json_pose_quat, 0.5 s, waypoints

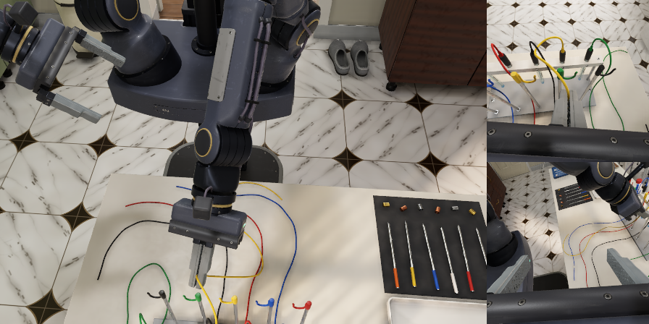R 378 -96 349, 0 80 -59, 99 -10 -13, 110. L 629 86 182, 70 -13 -70, -17 -98 1, 1. Camera 874 190 847, -59 -7 -81, -10 99 -1
{"right": {"position": [0.378, -0.096, 0.349], "rotation": [0.344, -0.681, -0.577, -0.291], "gripper": 0.110}, "left": {"position": [0.629, 0.086, 0.182], "rotation": [0.036, 0.920, -0.079, 0.383], "gripper": 0.001}}

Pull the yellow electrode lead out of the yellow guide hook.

{"left": {"position": [0.629, 0.097, 0.104], "rotation": [0.032, 0.920, -0.081, 0.382], "gripper": 0.000}}
